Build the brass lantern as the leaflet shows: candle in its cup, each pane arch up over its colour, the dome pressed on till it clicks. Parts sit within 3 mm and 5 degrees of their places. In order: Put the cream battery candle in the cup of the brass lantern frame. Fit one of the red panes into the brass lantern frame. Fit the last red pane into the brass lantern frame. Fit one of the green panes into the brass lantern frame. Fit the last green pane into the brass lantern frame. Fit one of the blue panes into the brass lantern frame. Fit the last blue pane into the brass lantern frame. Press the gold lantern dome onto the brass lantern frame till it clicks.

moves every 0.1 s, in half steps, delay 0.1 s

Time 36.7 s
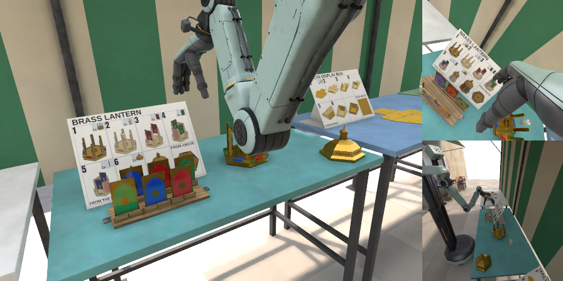C519 R482529453500600500436500577115t519487648i527625649m505626650r484626645e522541386

hold
B500500498
B500500494
B500500487
B500500480
B500500474
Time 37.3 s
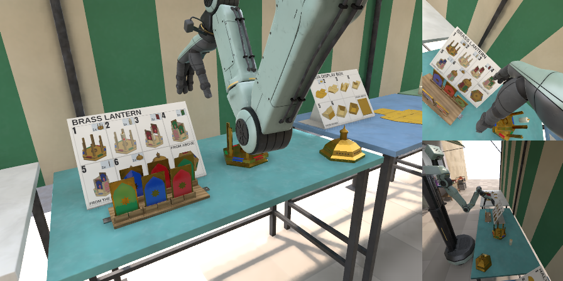C519 R486529456500600500439500579115t519487648i527625649m505626650r484626645e525541387

R503500501 B500500469
B500500464
B500500458
B500500453
B500500449
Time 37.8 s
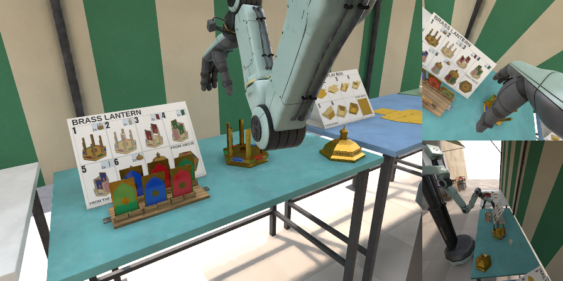C519 R507529464500600500452500588115t519487648i527625649m505626650r484626645e535541390

B500500445
B500500441
B500500439
R503500501 B500500437
B500500435
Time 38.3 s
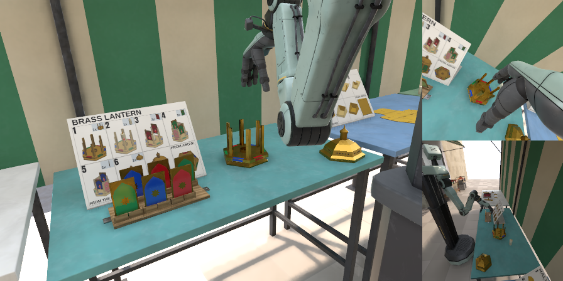C519 R541529471500600500473500596115t519487648i527625649m505626650r484626645e551541393

B500500433
B500500432
B500500432
B500500433
B500500434
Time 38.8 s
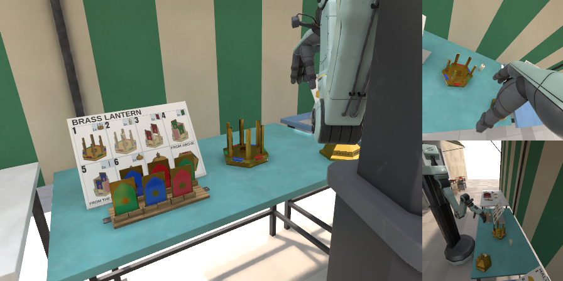C519 R580529469500600500499500600115t519487648i527625649m505626650r484626645e569541391

B500500436
B500500438
B500500441
B500500444
B500500448
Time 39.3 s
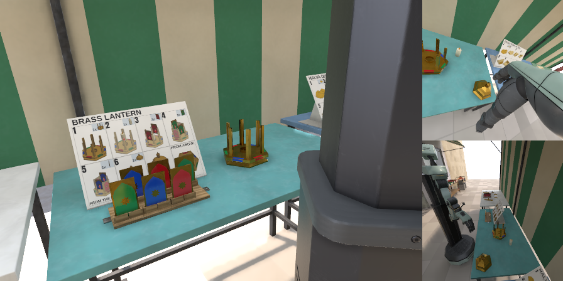C519 R614529459500600500522500597115t519487648i527625649m505626650r484626645e585541385

B500500452
R498498501 B500500457
B500500462
R498500501 B500500468
B500500474
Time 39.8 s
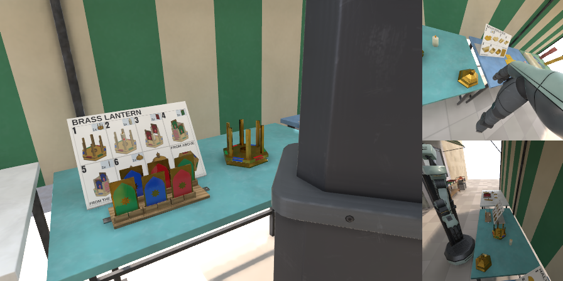C519 R634529448500600500538500593115t519487648i527625649m505626650r484626645e594541380

B500500479
R498500501 B500500485
B500500492
R498500501 B502500499
B511500507
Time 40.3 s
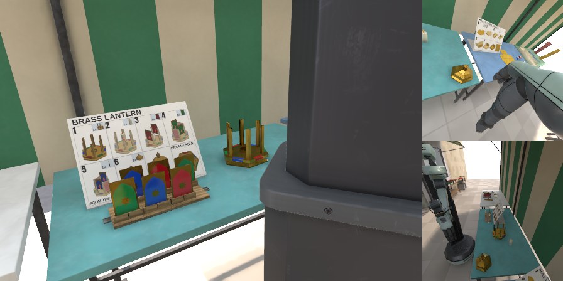C519 R640529444500600500542500591115t519487648i527625649m505626650r484626645e597541378

B525500517
B537501525
R502506512 B545501530
B547501530
B544501529
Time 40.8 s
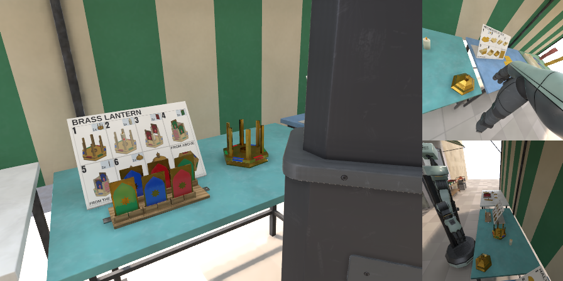C519 R637529471500600500534500594115t519487648i527625649m505626650r484626645e599541400

B536501524
B524501516
R501496493 B510500506
hold
R500496491
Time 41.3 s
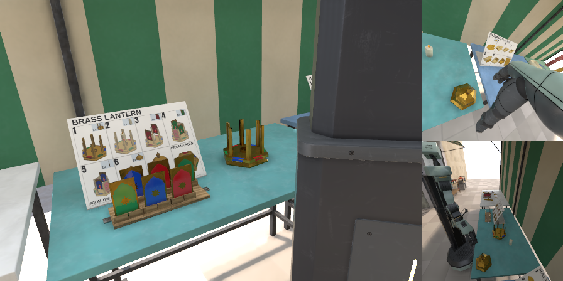C519 R633529485500600500529500596115t519487648i527625649m505626650r484626645e600541413

hold
hold
hold
hold
hold
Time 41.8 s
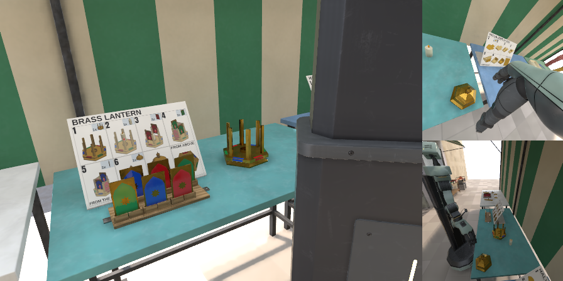C519 R633529484500600500529500596115t519487648i527625649m505626650r484626645e600541413

hold
Rr500498500
Ri502500500m501500500r500477500
Ri503500500m502500500r501439484
Rm503500500r502427449
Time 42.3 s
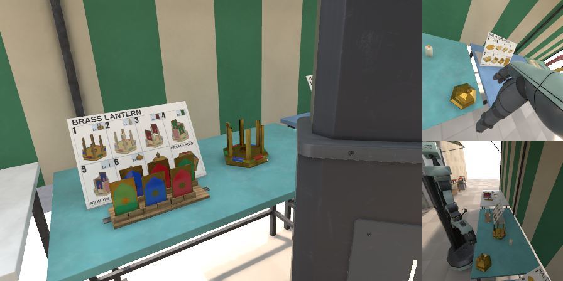C519 R633529484500600500529500596115t519487648i529625649m506626650r484599645e600541413

Rr502450438
Rr502482452
Rr501501483
Rr501500494
R496502502t500502501i500499501m500498500
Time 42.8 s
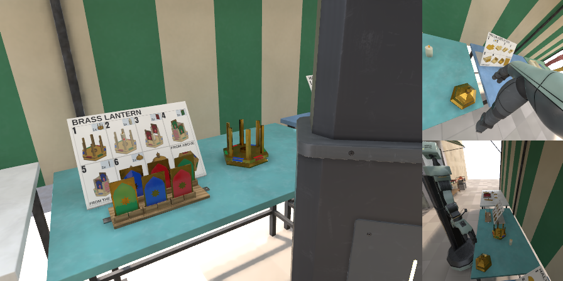C519 R633529484500600500529500596115t519487647i530625649m508626650r487549582e600541413

R482510517500498500500t500504501i500497501r500499497
R465518533500496500500t500501500i500496501m500499500r500500499
R447528549500496500500t500503501m500497500
R434534559500494500500t500508502i500499500m500496500r500500499
R430536563502492499500t500501500i501505498m500499500r500500501
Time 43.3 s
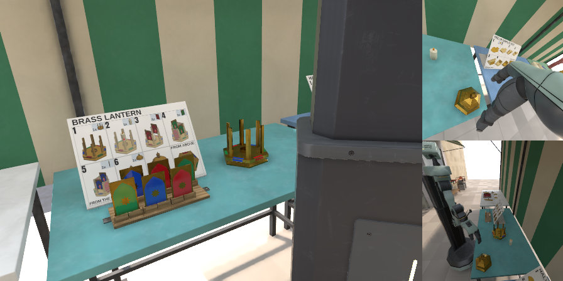C519 R622535494500600499525501597108t520492649i530616652m508622650r487549579e593542414

R430538563502494499500t500501500i501503498m500497500
R432538562500494500500t500502499i501503498m500495500r500500501
R432536564503492501500i501501498m500495500
R431536565503492501500t500504500i500499498m500495500
R430538563502494499500t500504500i500496498m500495500
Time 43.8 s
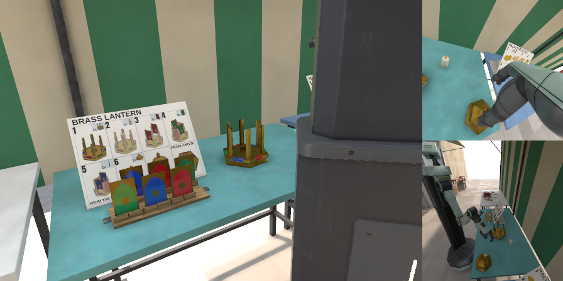C519 R603545512500600499519501598100t520497649i531615651m508616650r487549580e584542418

R430538563502494499500t500505500i500494499m500495500
R430538563503492501500i500497500m500495500
R431536565503494501500t500504500i500496500m500495500
R431536565503494501500t500504500i500496500m500495500
R431536565503492501500t500504500m500495500
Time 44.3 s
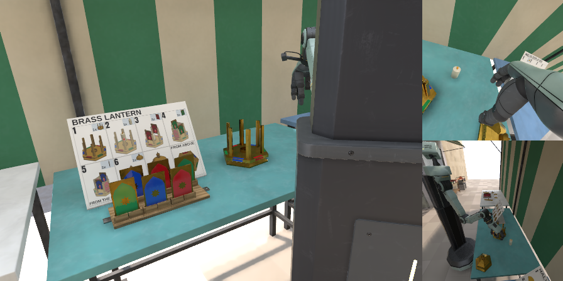C519 R583556530500600499512501599086t520503649i530608650m508608650r487549580e576539425

R431536565503492501500t500505500i500496500m500495500
R432536562503494501500i500496500m500495500
R432536564503494501500t500504500i500496500m500495500
R431536565503494501500t500504500i500496500m500495500
R430538563503494501500t500505500i500496500m500495500
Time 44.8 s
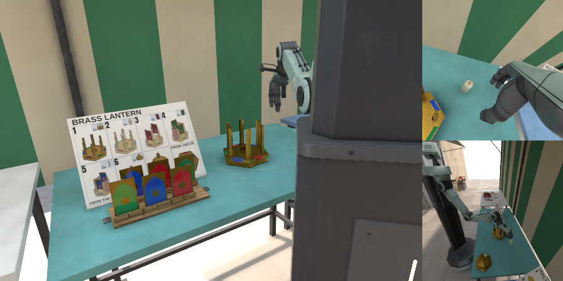C519 R564566548500600499506501600073t520509649i530602650m508601650r487549580e569532435

R437544560503494501500i500496500m500495500
R445546553504494500500t500504500i500496500m500495500
R462544534t500504500i500496500m500496500
R482536517503498501500t500504500i500496500
R495520507t500504500i500497500
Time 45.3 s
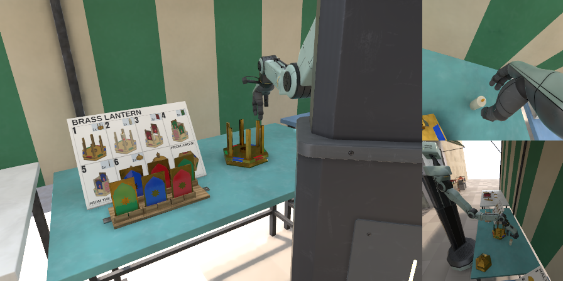C519 R551578559500600499501501600061t520515649i530596650m508594650r487549580e563524444

Rt500505499i500497499m500497499r500500499
Rt500513498i500493499m500493498r500500496
R500500500t500501500i501500500m500501500r500500499
Rm500503501r500500501
hold
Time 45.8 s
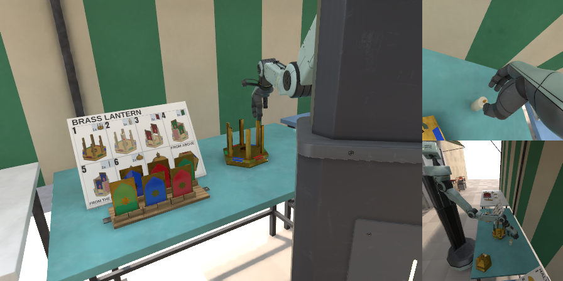C519 R551579560500600500501500600052t520521648i531593650m508593649r487549579e563524444

Ri500501500
hold
R502504499t500501500i499498500m500498500
R504522498t500503500m500499500
R506540499t500508499i499496499m500496499r500500498
R506542499t500501500i500498500m500498500r500499500
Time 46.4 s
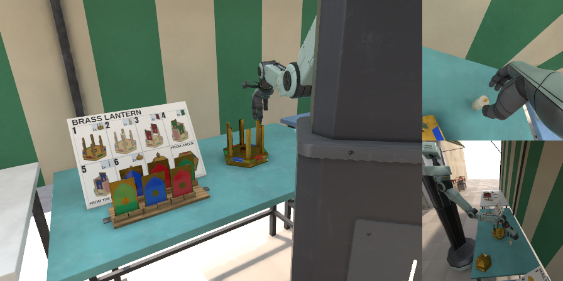C519 R552584560500600500501500600051t520522649i530591650m508592650r487549580e564524444

R504534500t500505500i500497500m500497500r500500499
R502520499t500497501i501501501m500500501r500500501
Rt500498500
Ri500501500
hold
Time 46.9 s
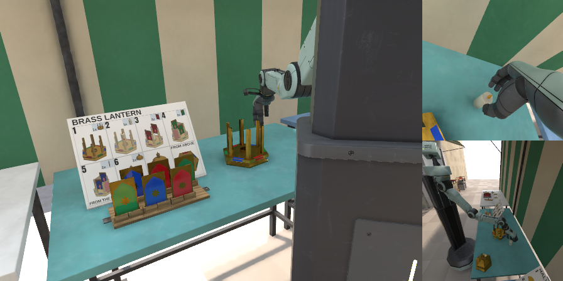C519 R553588560500600500501500600050t520522649i531591650m508591650r487548580e564524444

hold
R500520500
R499540498
R499540498
R500530500
R501518502
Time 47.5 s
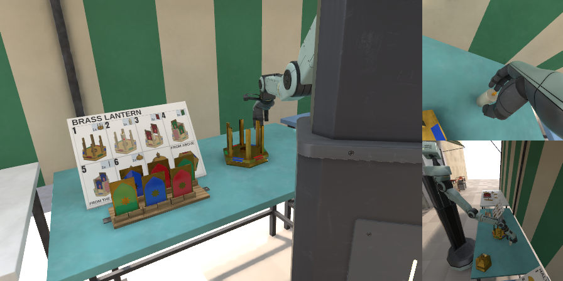C519 R552596559500600500501500600050t520522648i530590650m508591650r487548580e564523445

hold
hold
Rt500502500i500498500m500497499
Rt500505500i500495500m500494499
hold
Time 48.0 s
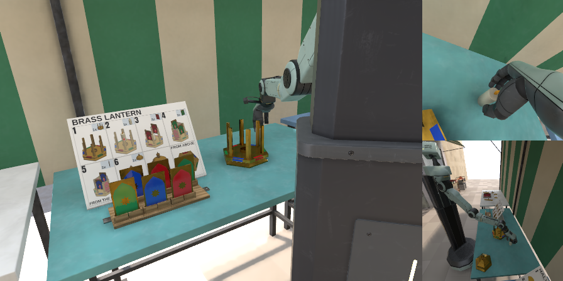C519 R553597560500600500501500600046t520523648i530588650m508588650r487548580e564523445

Rt500504500i500495500m500496500
Rt500504500i500495500m500496500
Ri500495500m500496500
Rt500503500i500495500m500496500
Rt500504500i500495500m500496500
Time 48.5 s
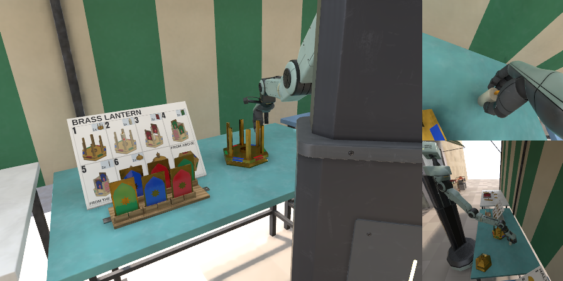C519 R553597560500600500501500600033t520529649i530581650m508581649r487548580e564523445

Ri500495500m500496500
Rt500499500i500499500m500496500
Rt500504499i500498499m500499499
Rt500510498i499496499m500498499r500500497
Rt501517496i499493498m500496498r500500496
Rm500494498
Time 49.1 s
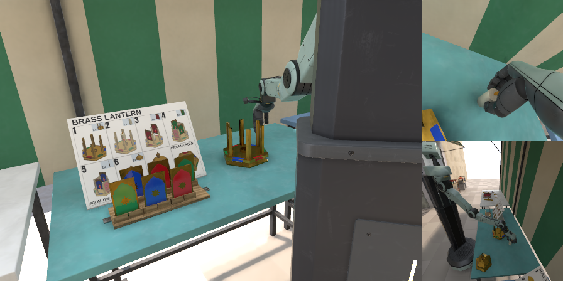C519 R553597560500600500501500600029t519531648i531578650m508579649r487549577e564523445

Ri499492498m500493498r500500497
Ri499491498r500500497
Rr500500497
Rr500500497
Rr500501497
R499496498
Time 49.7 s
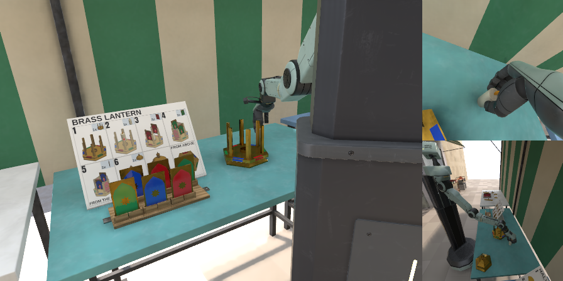C519 R553597560500600500501500600028t519531648i531578650m508579649r487549572e564523445

R499474498500498500500t502515497r500501497
R499448498500496500500
R494428489500490500500
R489420479500482500500r500501498
R483416468500480500500
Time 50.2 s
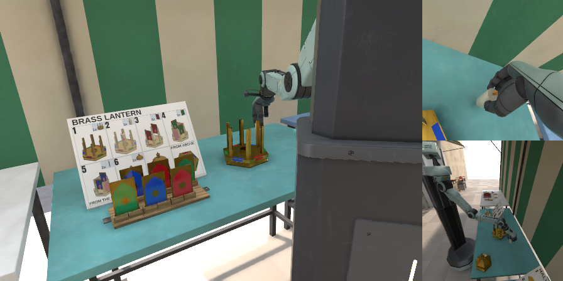C519 R552585558500600501495499600028t520531649i531578650m508577649r487550569e565527441

R477414458498480501500
R471416447497478499500
R468420442497478499500
R466424439498478501500
R465430435496478502500
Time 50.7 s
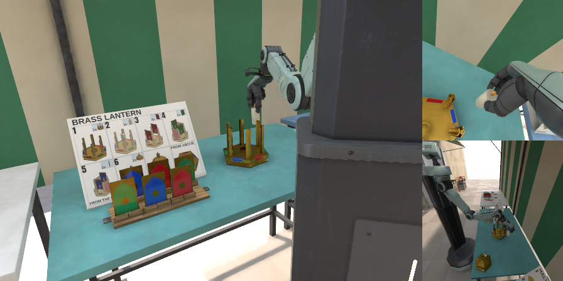C519 R544562544500600502476498597027t520531649i531578650m508577649r487551567e564533433

R463438429496476500500
R461444424497474499500
R456458419497472499500
R454472416496472500500
R463500432496478502500
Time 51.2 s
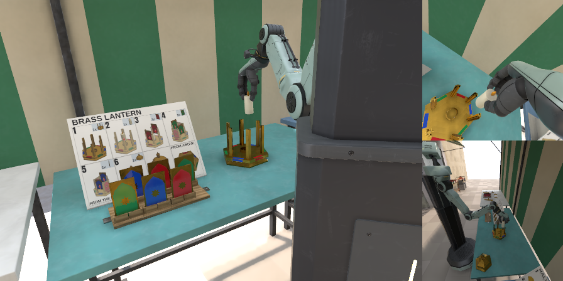C519 R533547523501600502453499588027t520531649i531578650m508577649r487551567e562538426

R473530455496486502500
R488544477496492502500
R496544493
R500530500
R500512500
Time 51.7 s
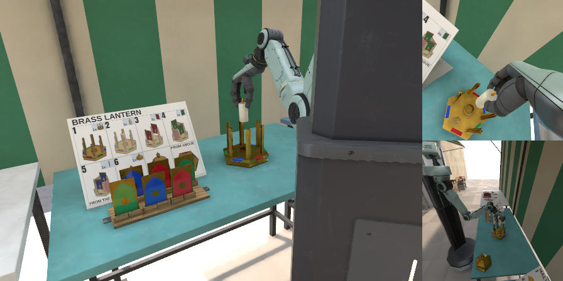C519 R529555515500600500445500583027t520531649i531578650m508577649r487551567e562542419

hold
hold
hold
R501524502t503515497i498490497m500496499r499501500
R502552504
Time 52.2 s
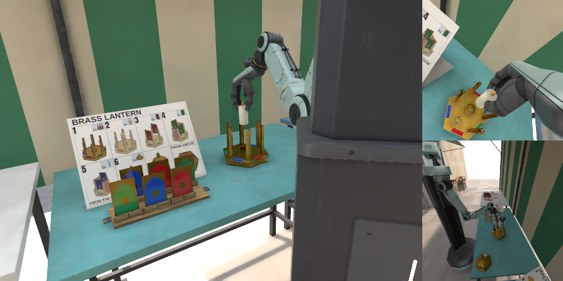C519 R529558515499600500445500584027t520531649i531579650m508577649r487551567e562543418

R504576503
R503590501
R502590499
R500578500502500499500
R500556500
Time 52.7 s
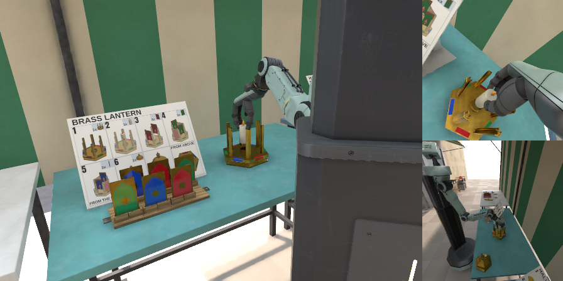C519 R529580515500600500445500583028t520532649i531579650m508577649r486552567e563546411

R499536498
R500526500
R501532497
R499530498
hold
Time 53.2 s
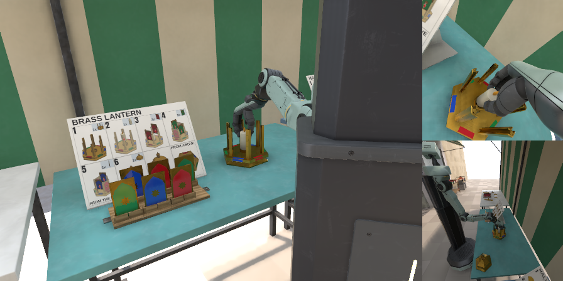C519 R529587515500600501445499583027t520531649i531577650m508576649r486552567e564547409

hold
hold
hold
hold
R500494500
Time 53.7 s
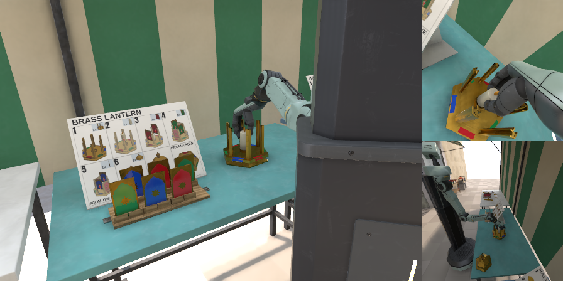C519 R529587515500600501445499583026t520532649i530577650m508576649r486552567e564547409

R500480500
R498472501
R500472500
hold
R500494500
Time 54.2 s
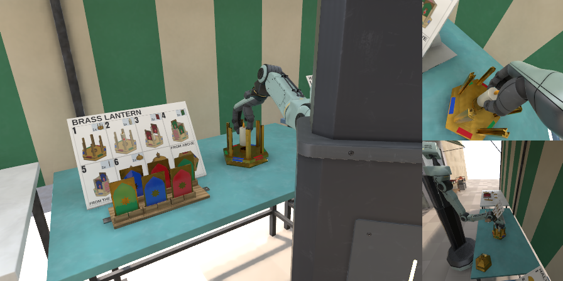C519 R529582515500600500445500584027t521532649i531578650m508577650r486552567e564546411

hold
R500500500
hold
hold
hold
R504514498
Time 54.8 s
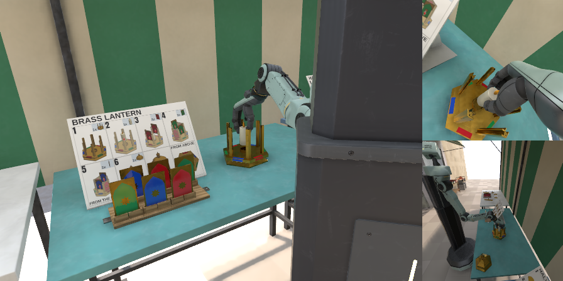C519 R529582515500600500445500584028t521531649i531579650m508577650r486552567e564546411

R506526494
R504526495t501515495
R502522499
R500520500
R500518500
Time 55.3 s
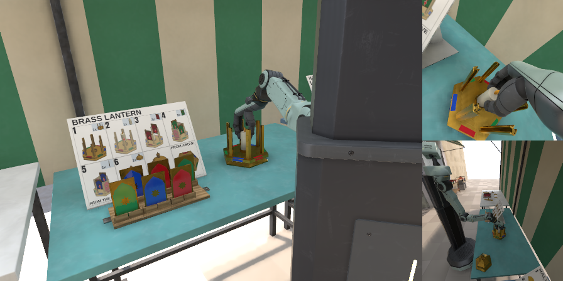C519 R530588515500600500445500583028t520531648i531578650m508577650r486552567e564547409

R502512499
hold
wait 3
Rt500507499i499495499m500498499
Rt500501500i500499500m500499500
Rt500499500i500501500m500501500
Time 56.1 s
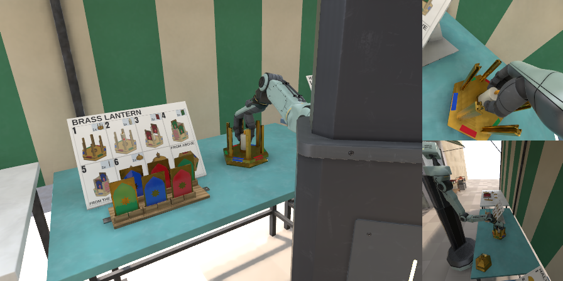C519 R530590515500600500445499584029t520531648i531579650m508578650r486552567e564547408

hold
Rt500499500i500501500m500501500
Ri500501500m500501500
Rt500495500i500505500m500506500r500500501
Rt500493500i499510499m500512500r500498505
Ri500508499m500509500r501497508
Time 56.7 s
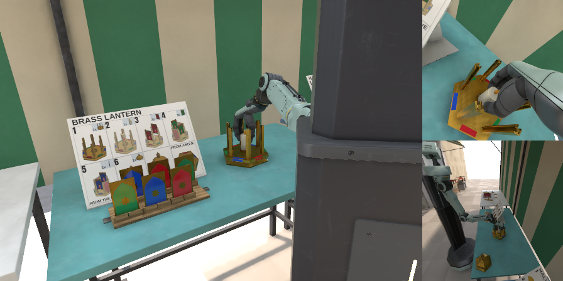C519 R530590515500600500445500584040t520526648i531585650m508585650r486551569e564547408

Rt499498500i500504500m500504500r501497508
Rr501499507
hold
Ri500499500r500500503
hold
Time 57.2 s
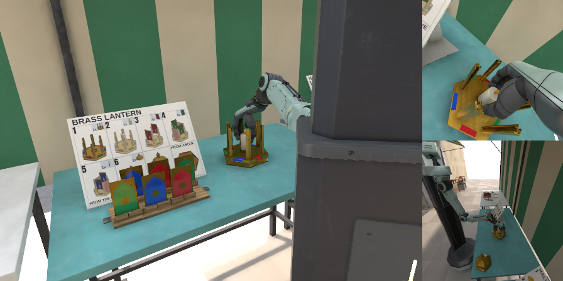C519 R530590515500600500445500584047t519523648i531589650m508589650r487548579e564547408

hold
R500472500
R500440500
R500412500
R496400497t500501500i500498500m500498500
R480404484498502501500t500502500m500499500
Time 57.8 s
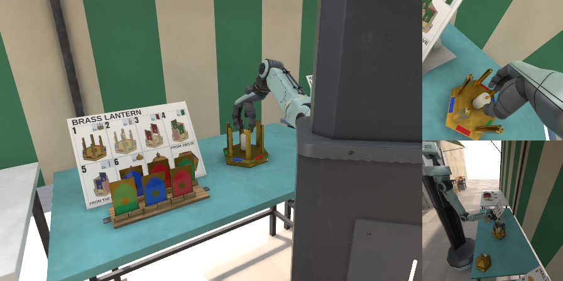C519 R530572514500600501445499584046t519524648i531588650m508588650r487548579e563546412

R461422466t501507499i500496499m500497499r500500498
R440452448499502498500t500502500i500498500m500498500r500500501
R424480432499504498500t500502500i500498500r499500500
R419498426t500505500i500497500m500497500r500500499
R419504426498502501500t500501500i500498500m500498500r500500501
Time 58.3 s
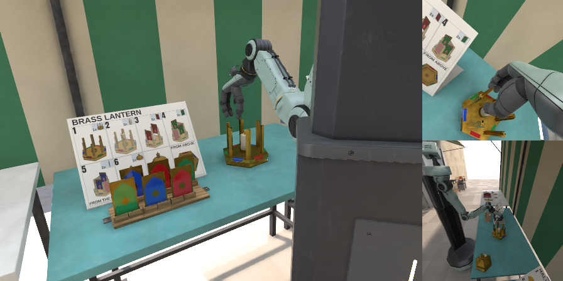C519 R513561499500600501448499585038t520528648i531584650m508585650r486548579e558548406

R419506426t500501500r500500501
R419506426498502501500t500504499i500497499m500497499r500500499
R419508426t500501500i500498500m500498500r500501500
R420508428500502500500t500502500r500500499
R420508428t500498501i500501501m500500501r500500501
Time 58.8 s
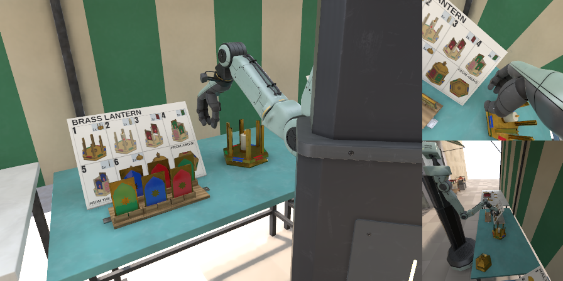C519 R490563479500600501450500587031t520531648i531581650m508582649r487549579e553550395

R420506428498502501500t500502500i500498500m500497500
R420506428498502501500i500498500m500499500
R420508428498502501500t500507499i500496499m500496499r500500497
R420508428500502500500t500501500i500498500m500498500r500500501
R420508428500502500500i500499500m500499500r500500501
